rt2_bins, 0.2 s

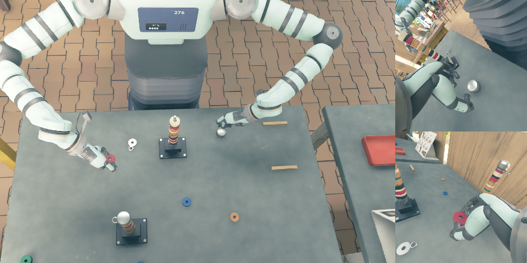R 522 -195 153, -24 40 -89, 86 51 0, 16, tips 14 19 91, 14 58 92, 5 38 53. L 383 213 71, 0 -1 -100, -1 100 -1, 28, tips 13 -12 90, 13 -68 91, 5 -37 62. Base. Camera 899 -54 1142, -42 13 -90, 9 99 10

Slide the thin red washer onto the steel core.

0 118 155 150 128 128 128 252 128 128 128 128 128 128 128 128 128 127 128 127 129 128 127 165 128 128 128 128 128 128 128 128 128 128 128 128
